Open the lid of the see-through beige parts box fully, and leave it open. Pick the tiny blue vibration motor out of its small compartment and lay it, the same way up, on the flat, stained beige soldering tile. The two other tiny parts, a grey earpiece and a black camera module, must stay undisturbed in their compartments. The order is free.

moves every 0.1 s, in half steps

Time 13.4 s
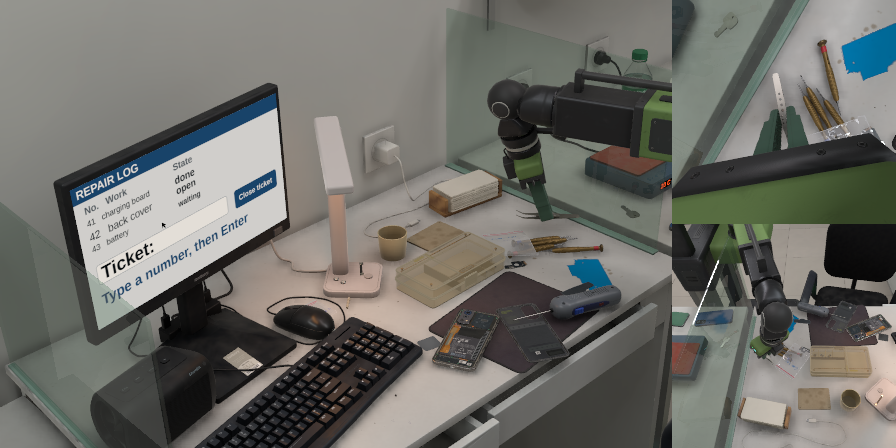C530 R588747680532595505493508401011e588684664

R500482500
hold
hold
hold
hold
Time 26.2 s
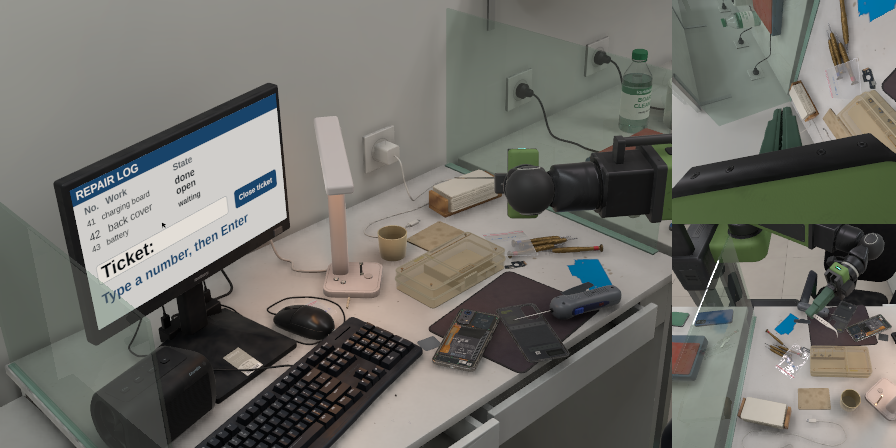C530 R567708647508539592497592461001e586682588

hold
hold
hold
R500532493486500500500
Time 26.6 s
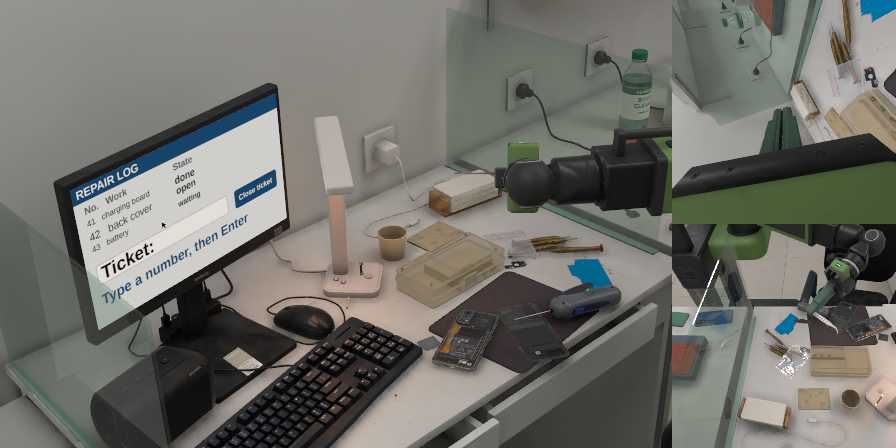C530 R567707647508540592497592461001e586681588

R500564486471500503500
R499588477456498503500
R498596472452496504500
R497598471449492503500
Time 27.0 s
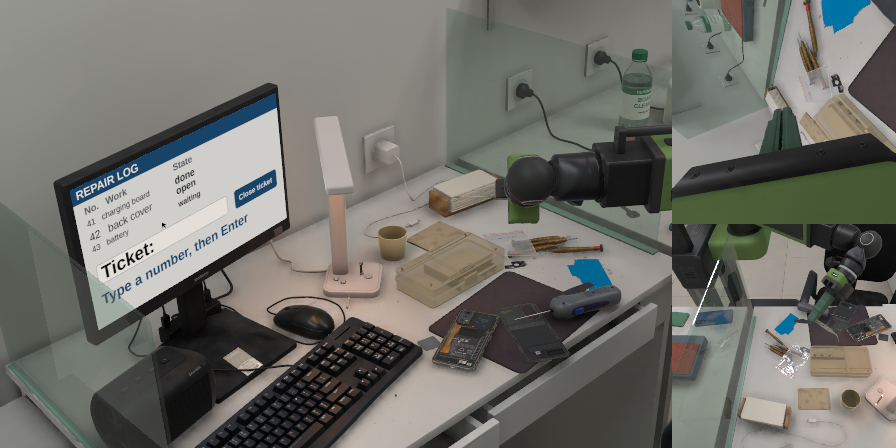C530 R567720644506558581496581442001e587681590

R499592469449490503500
R498578472455490501500
R499562477462490501500
R499550481469490501500
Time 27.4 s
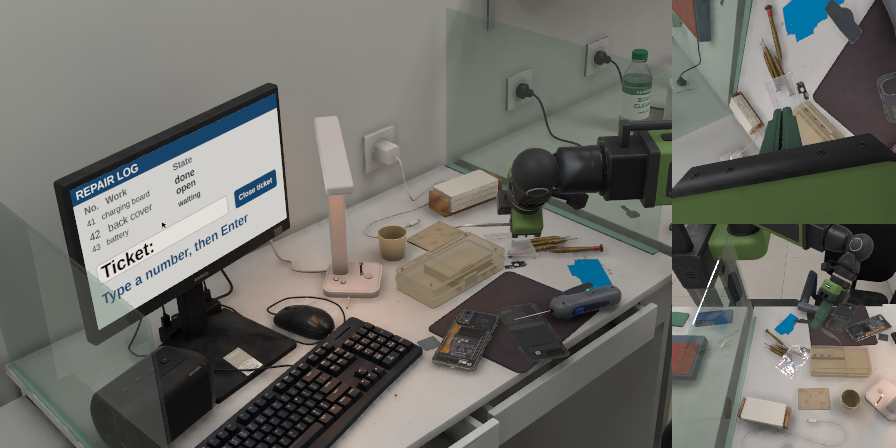C530 R566731640502575566499566425001e590681596

R500544483471490500500
R500546483467484501500
R499548481462478497500
R498546479459472496500
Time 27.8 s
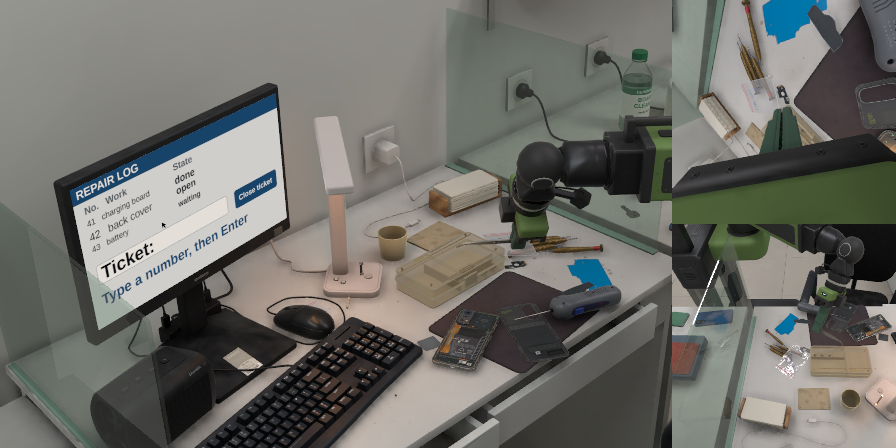C530 R567738637497586551506551414001e593681601

R498542482461468495500
R498532487466470496500
R500524493473472496500
R501518497478476496500
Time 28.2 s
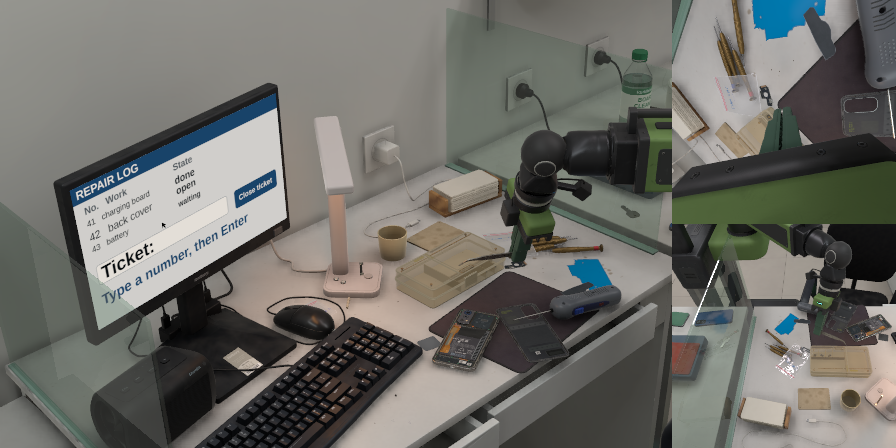C530 R566744635492594535522535409001e596681609

R500514500481476496500
R500512500482478495500
R500512500484478494500
R500510500483478492500
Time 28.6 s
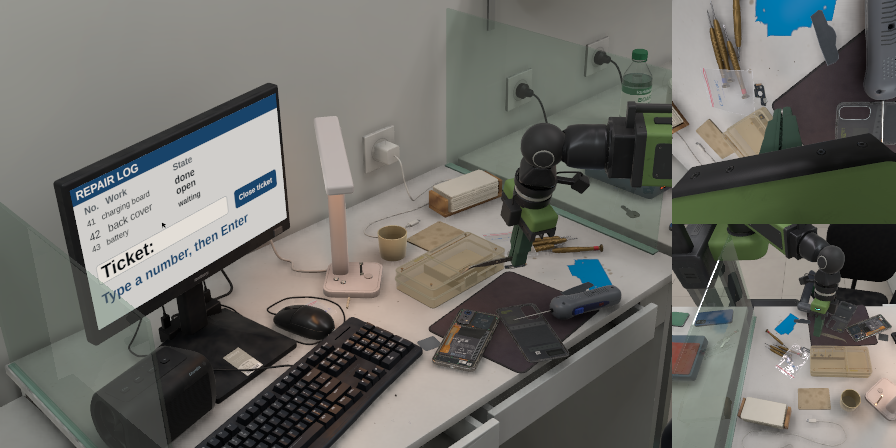C530 R566746635491597524534526409001e597681614

R500510500483478492500
R500510500479472490500
R500510500476466490500
R500508500475464488500
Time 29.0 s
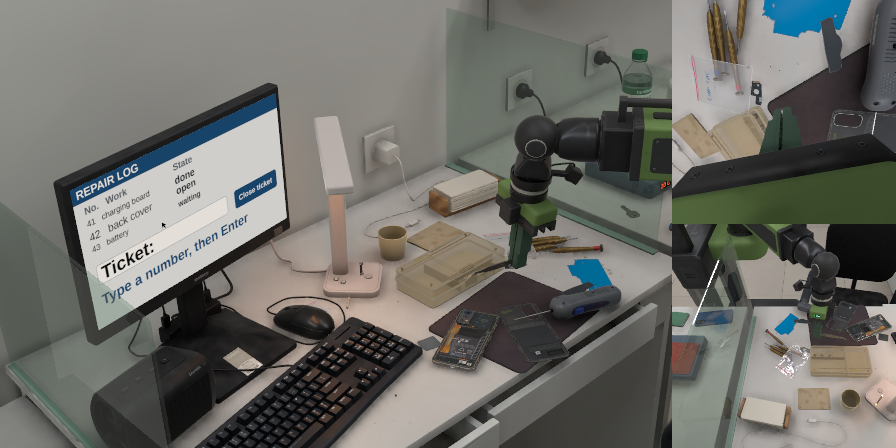C530 R566747635494599512549514414001e595681621

R500506500477464487500
R499502498481468486500
R497502499485474488500
R500500500
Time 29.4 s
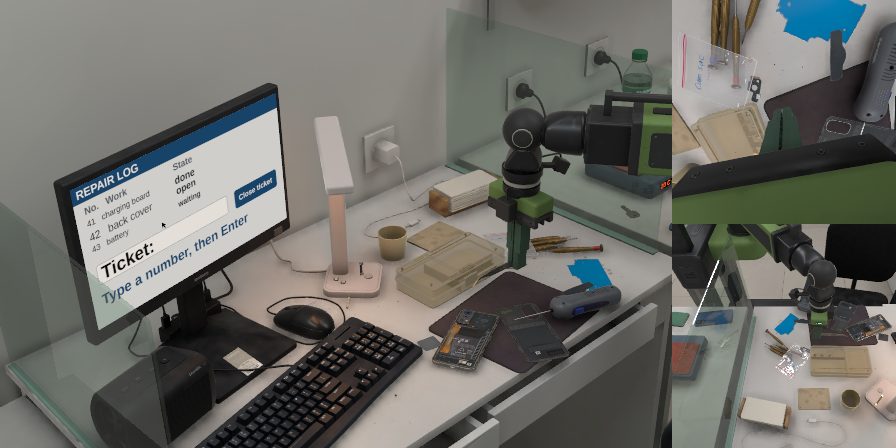C530 R566748635499600501563501422001e591681627

R500500500
hold
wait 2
R500504500
R500518500e500518500
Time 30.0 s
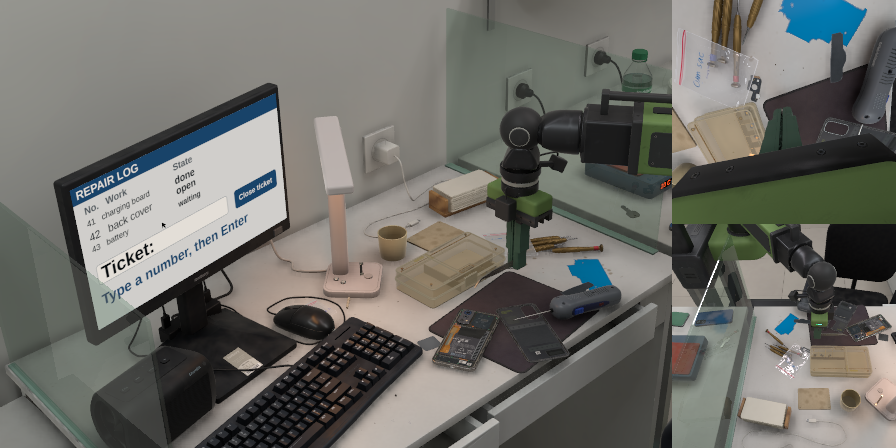C530 R566748635500600500564500423001e590681629

R500534500e500534500
R500546500e500546500
R500544500e500544500
hold
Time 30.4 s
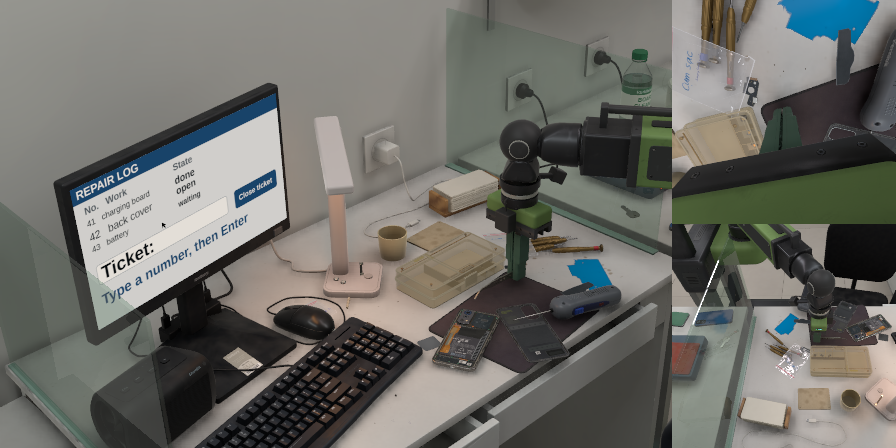C530 R566754635500600500564500423001e590687629

hold
hold
hold
R500500500500498500510
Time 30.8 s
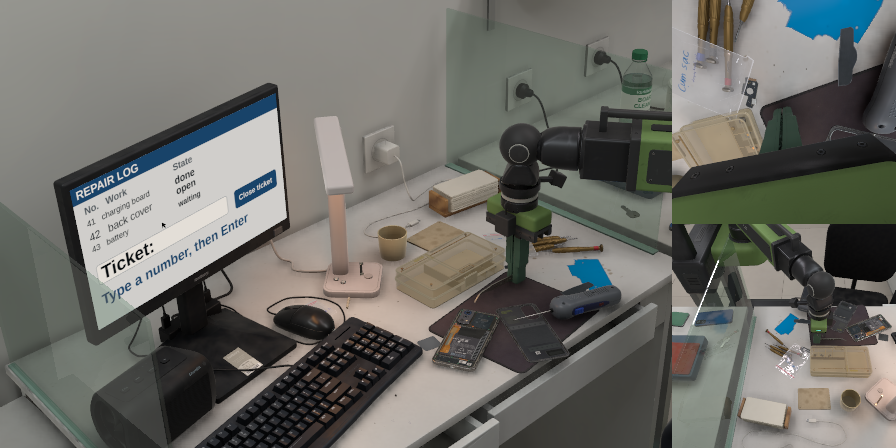C530 R566755635500600500564500423001e590688629

R500500500500498500506
hold
hold
R498500501500500500517
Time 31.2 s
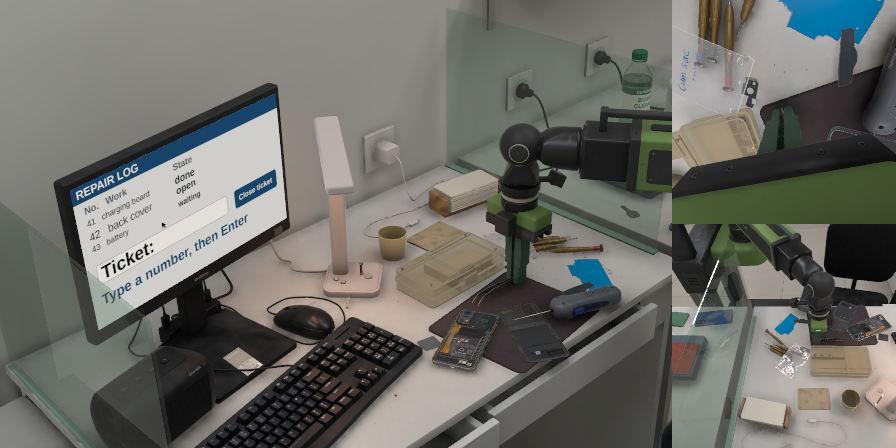C530 R566755635500600500565500424005e590688629

hold
hold
R499500498
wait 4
R500496500
R500482500e500482500
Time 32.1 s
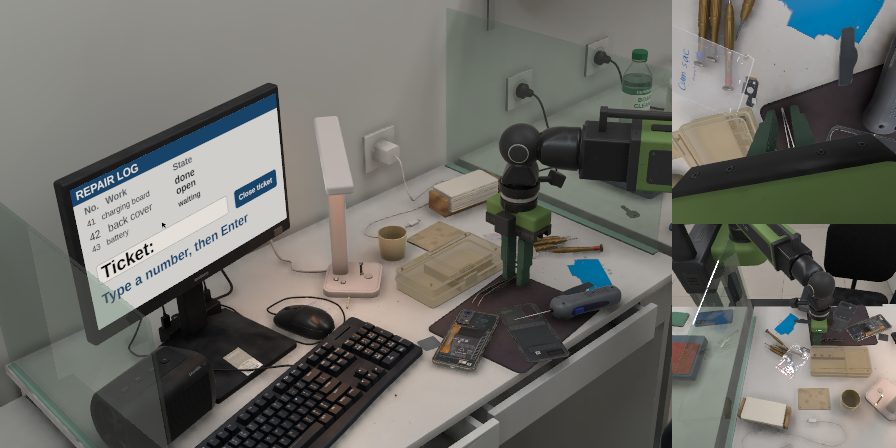C530 R566755635500600500565500424022e590688629

R500464500e500464500
R500446500e500450500
R500438500e500442500
R500442500e500442500
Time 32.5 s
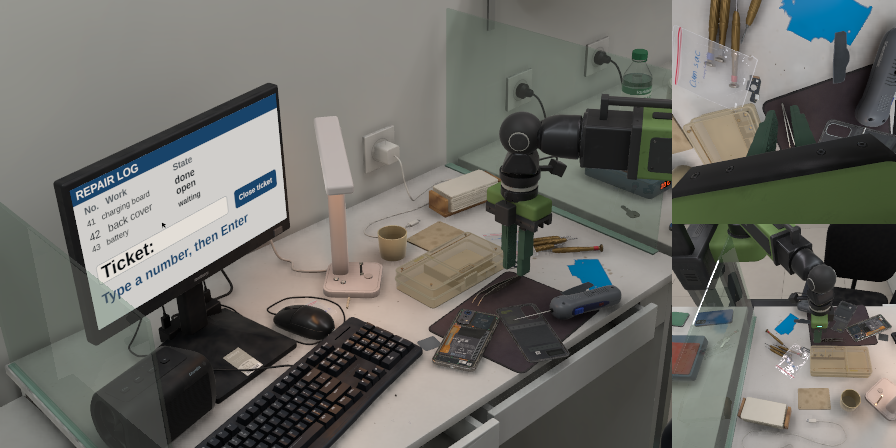C530 R566749635500600500565500424022e590682629

R500456500e500456500
hold
hold
hold
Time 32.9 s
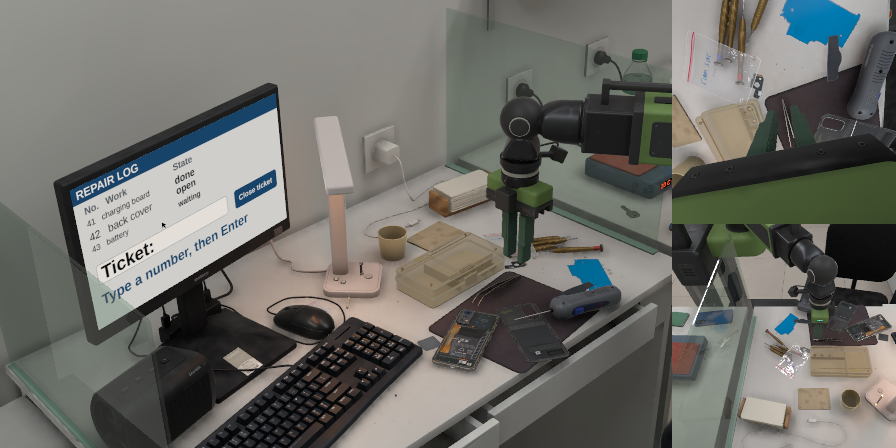C530 R566743635500600500565500424022e590676629

hold
R493500500500528500540
R485500503500556500540
R479500505500578500540
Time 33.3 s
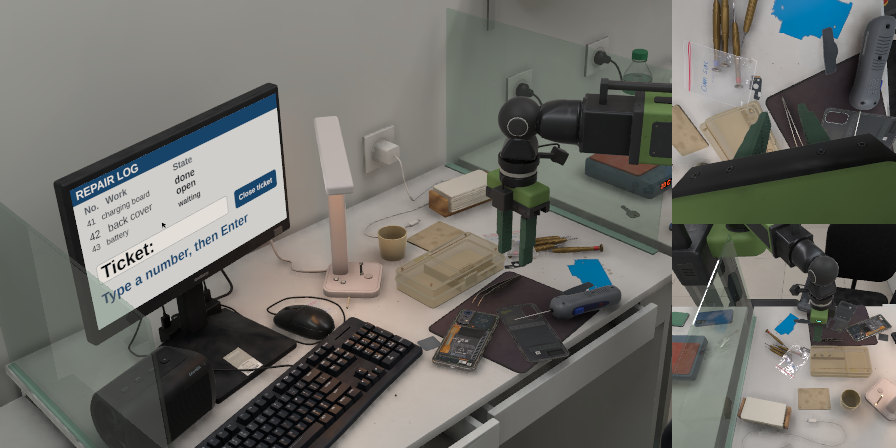C530 R565743636500600500552500414050e590676629

R476500504500586500540
R475500505500588500540
R475500505500590500539
R475500505500590500500
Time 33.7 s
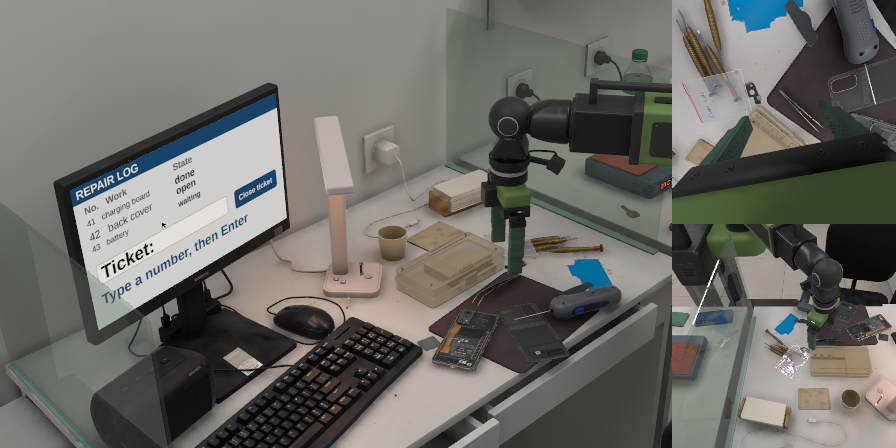C530 R561743636500600500506500400107e586676630

R476500504500590500500
R476500504500590500500
R476500504500590500500
R475500505500592500500
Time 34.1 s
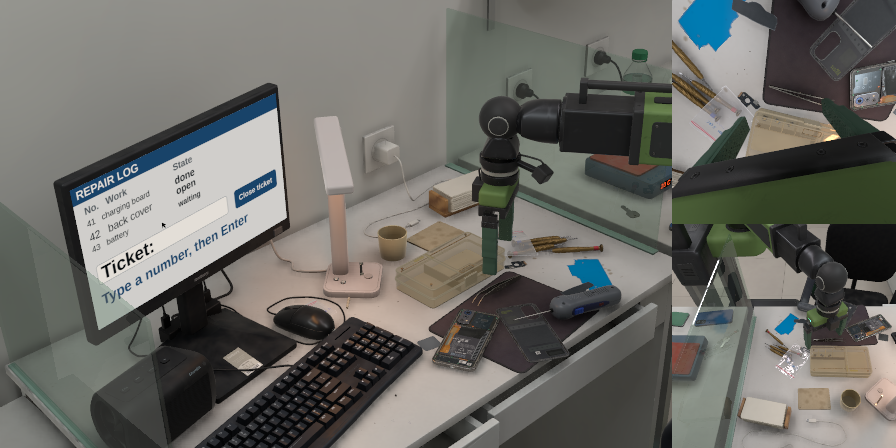C530 R558743637500600500459500409110e582676630

R473500503499590503500
R473500503498588508500
R473498503498584516500
R475498505499582520500
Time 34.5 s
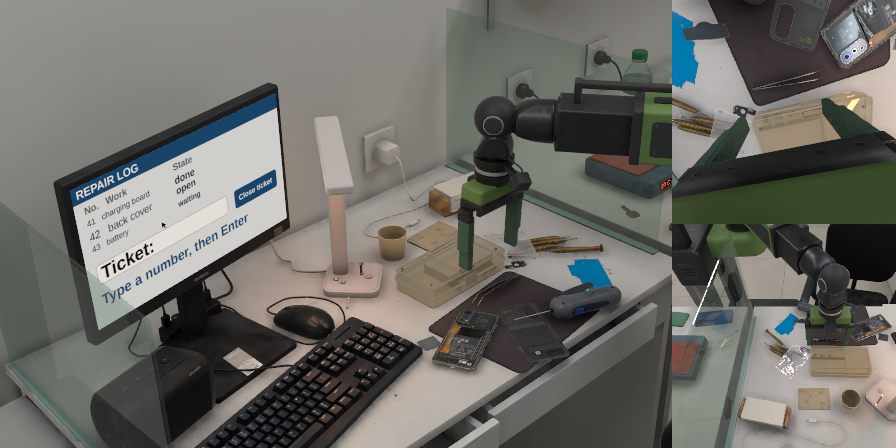C530 R553743638496600500422497438110e580676631

R473496506498580523500
R473494506500578524500
R473492506500578524500
R473490506500578524500
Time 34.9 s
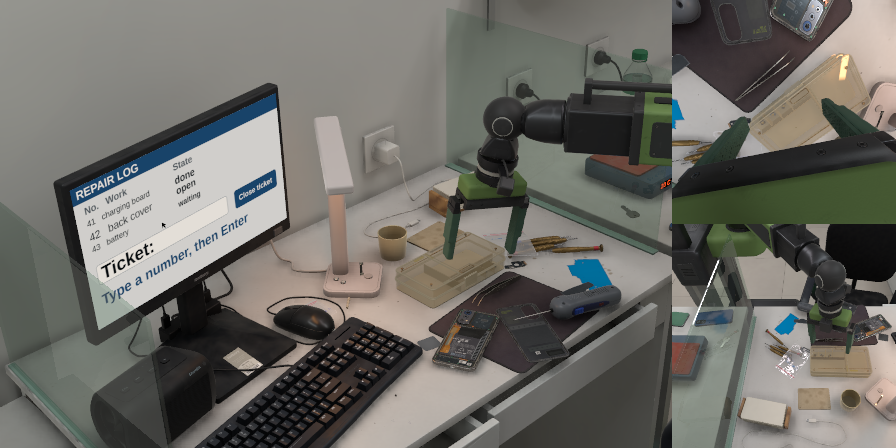C530 R549742639484599504404486476110e583676630

R474488508500580524500
R474488508501580526500
R475486510501580526500
R477484508501580526500
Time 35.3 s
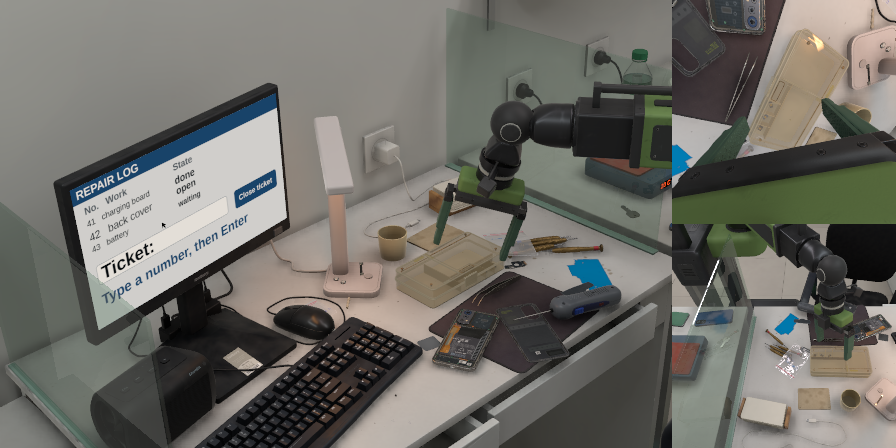C530 R545741640475596514405473518110e586676626

R477484508500578524500
R477482508500578524500
R478484510501576523500
R483486507500556517500
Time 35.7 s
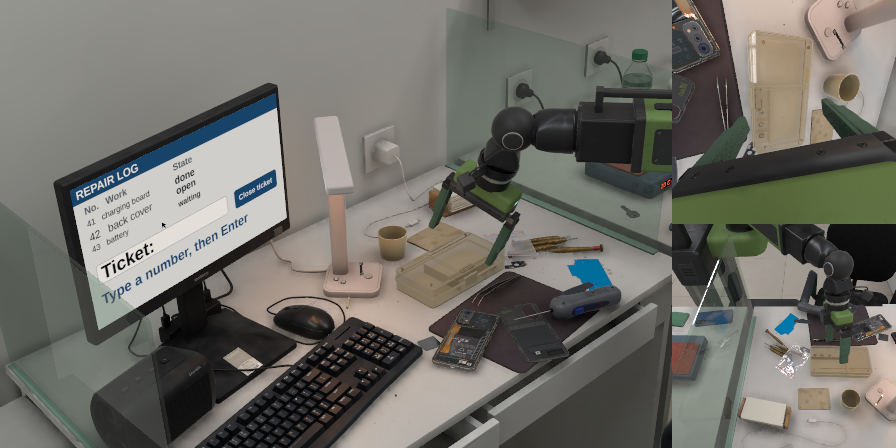C530 R542738642471592525425462554110e586676621

R491492504
hold
R498498501501504502500
R500500500
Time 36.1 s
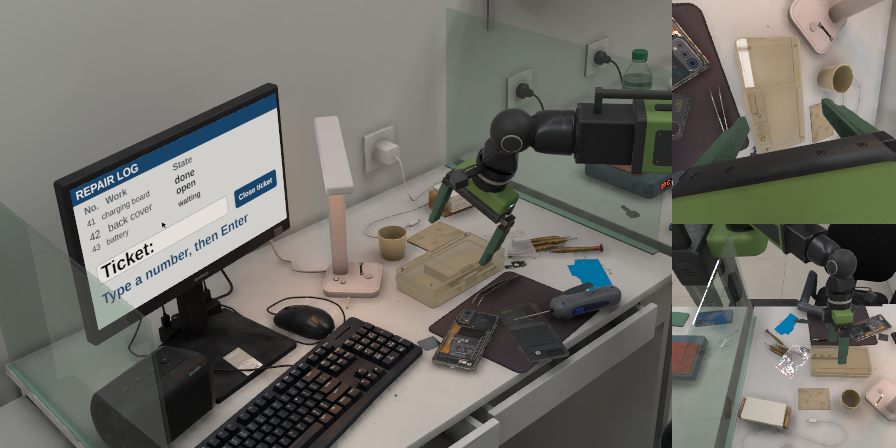C530 R541737642471592528432460561110e585676619

hold
hold
R501500497
hold
hold
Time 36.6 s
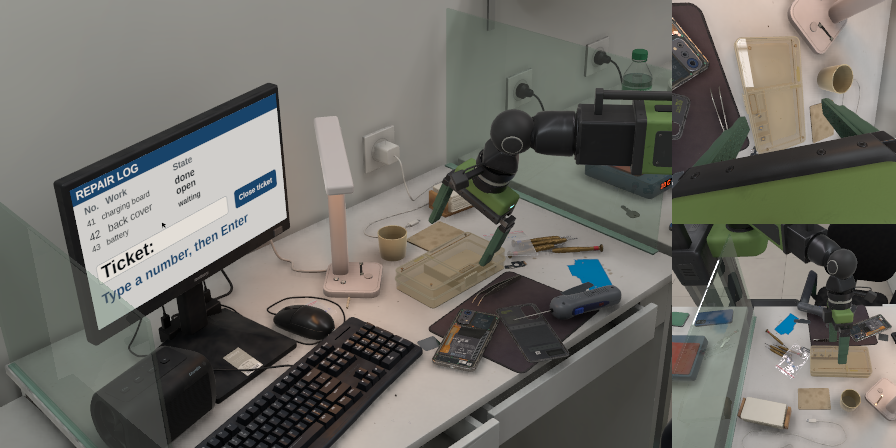C530 R541738642471591528432459561110e585676618

R501500497
hold
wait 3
R500510500e501510502
R500526500e501528502
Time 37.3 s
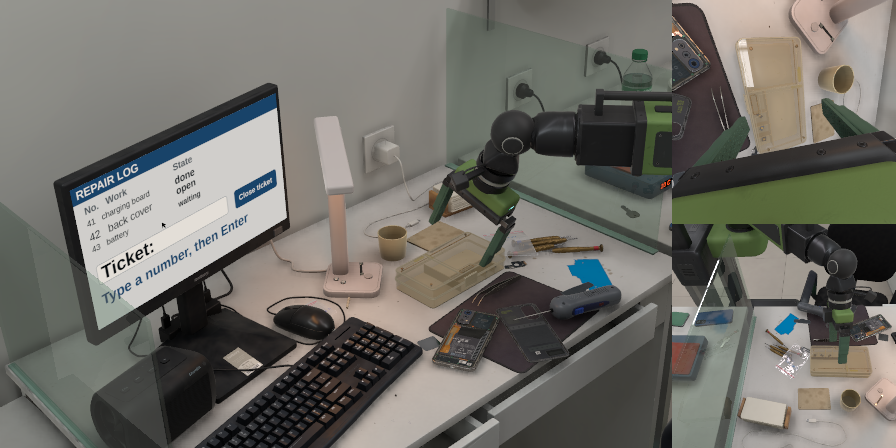C530 R541738642471591528432459561110e585677618

R500546500e499544503
R500558500e499556503
R500558500e500558500
R500546500e500546500
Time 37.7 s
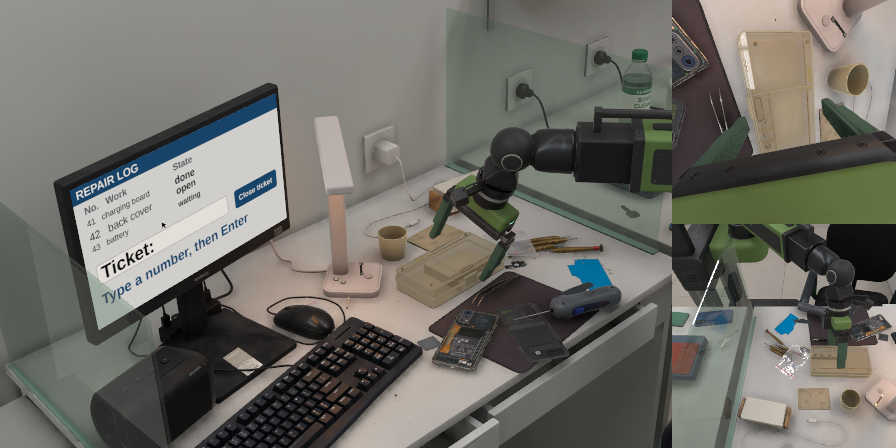C530 R541746642471591528432459561110e585684618

hold
hold
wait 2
R497500502
R495500503
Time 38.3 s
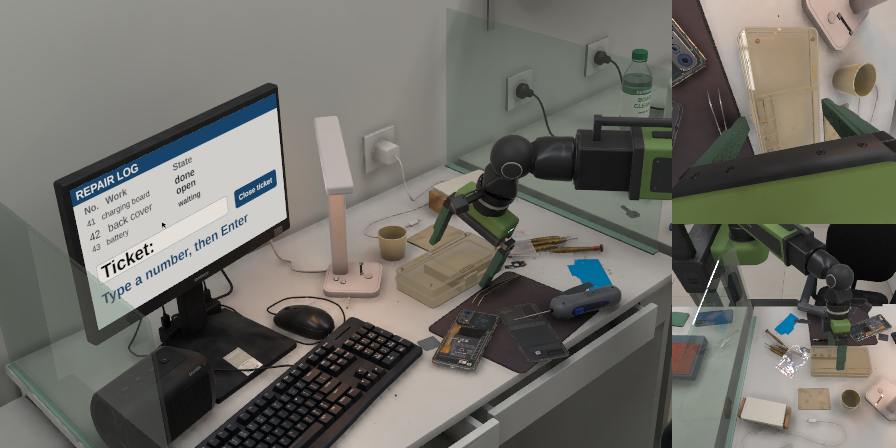C530 R541749642471591528432459561110e585687618

R493500507
R493500507
R493502507499500498500
R494504506498500497500
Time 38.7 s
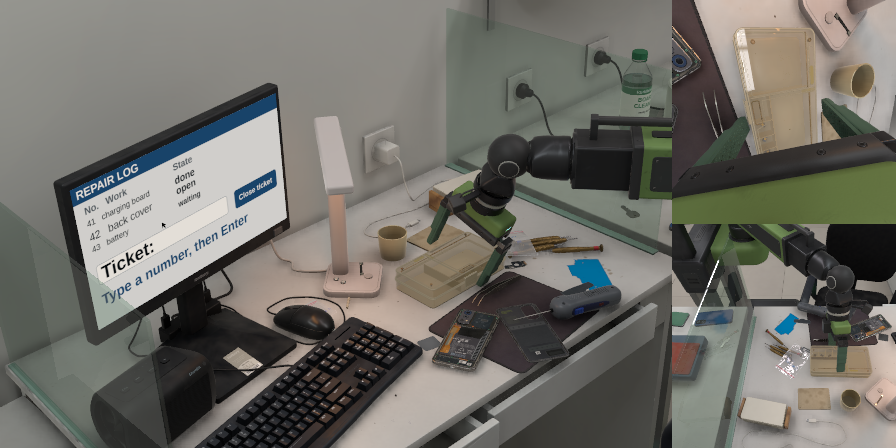C530 R540749643471591528431460561110e584687619

R494508506494500494500
R496510505492500491500
R497512502491500490500
R497512502491500490500
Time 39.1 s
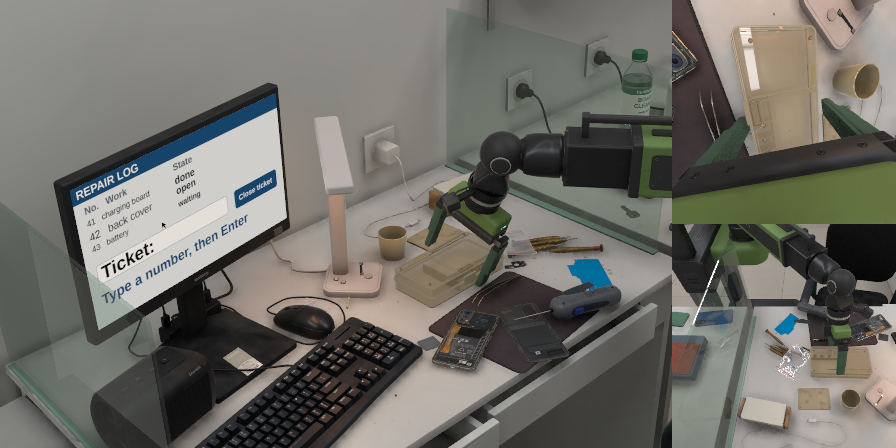C530 R539750643475594525430465562110e581687622

R498510501492500491500
R498508501493500493500
hold
R500502500498500497500
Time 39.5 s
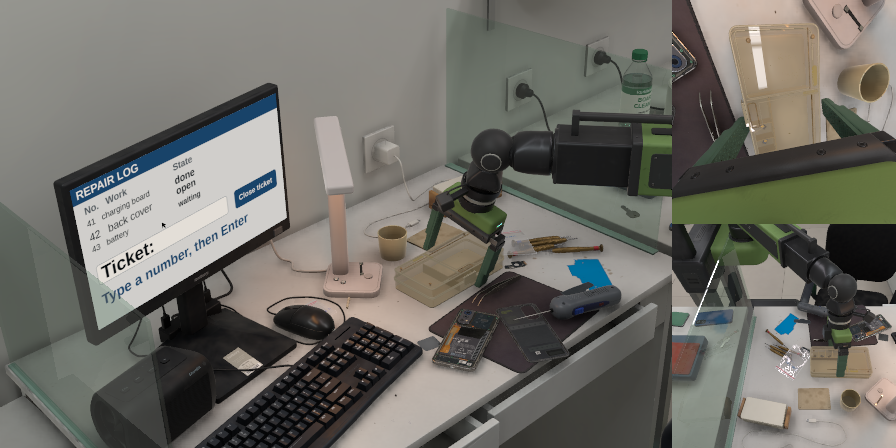C530 R539751644479595521429470563110e578687624

hold
hold
hold
hold
R499500498500500500480
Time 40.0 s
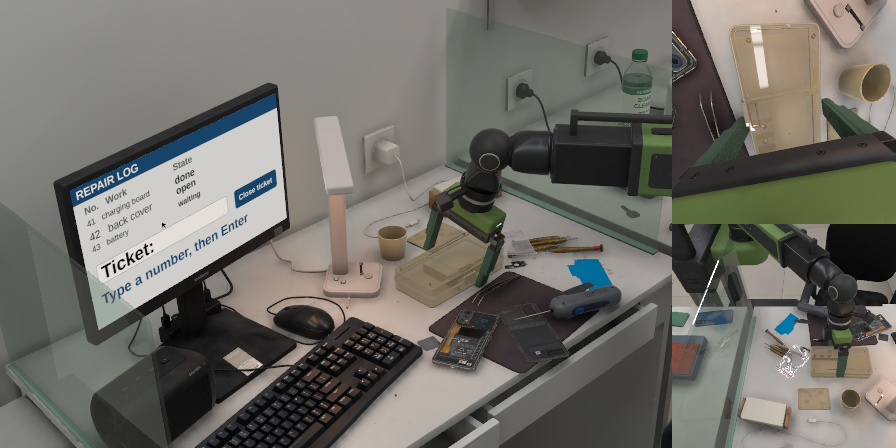C530 R539752644479596520428471563110e577687625

R501500497
hold
hold
hold
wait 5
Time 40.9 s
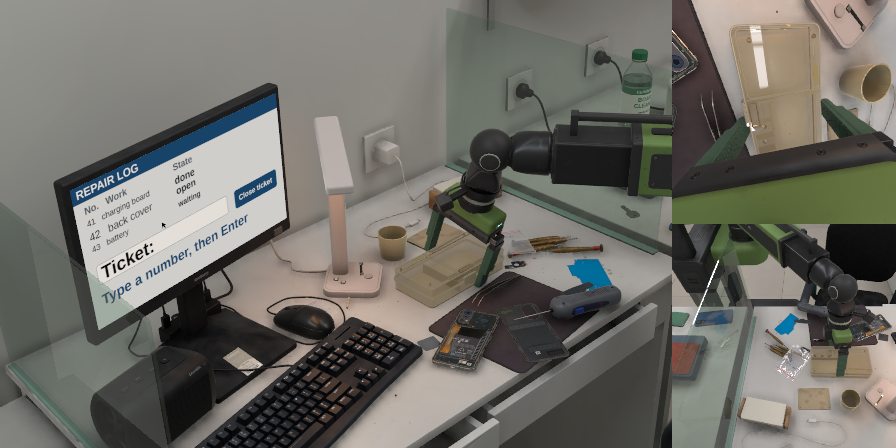C530 R539752643479596520428471563106e578687624

R498500501488496508500
R499500503476492514500
R499498503467488520500
R498492501464488522500
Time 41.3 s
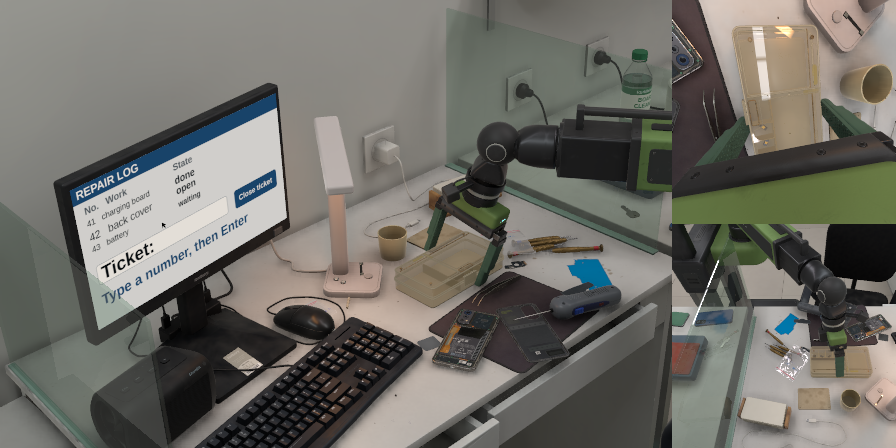C530 R539752644472596509428473564106e581687630

R497486499464490522500
R497484499467492520500
R497486499477494513500
hold
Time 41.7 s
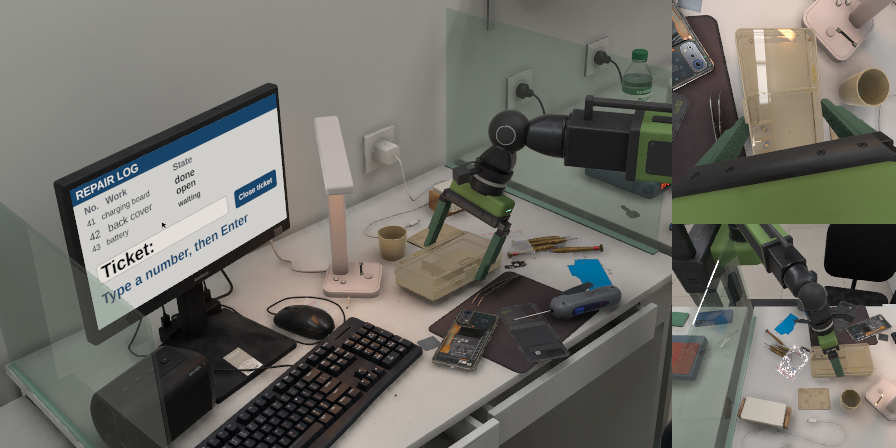C530 R539750643463593492427476564106e587687639

hold
hold
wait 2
R500502500
R500510500e500510500
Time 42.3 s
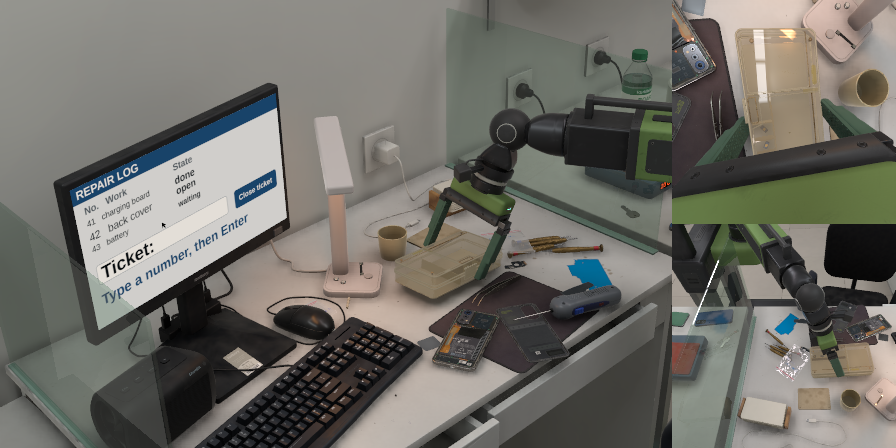C530 R539749643462592491427477564106e587687641

R500516500e500516500
R500516500e503516501
hold
hold
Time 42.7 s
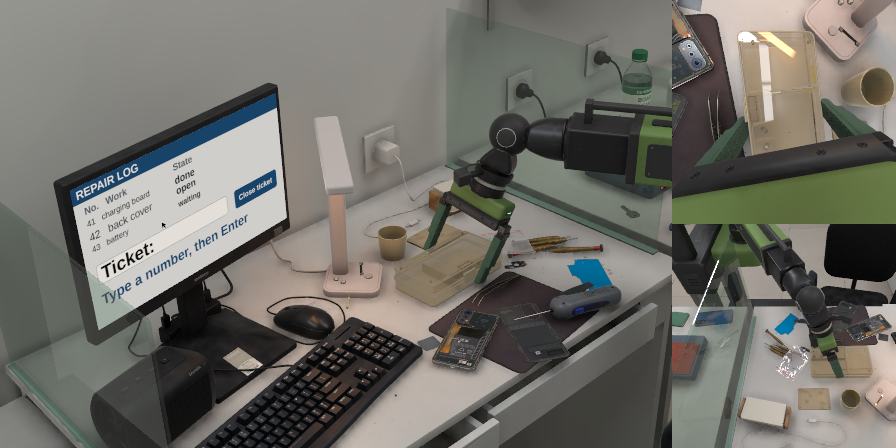C530 R539752644463592491427477564106e587690641

hold
hold
R500500500500500500509
R500500500499500498500
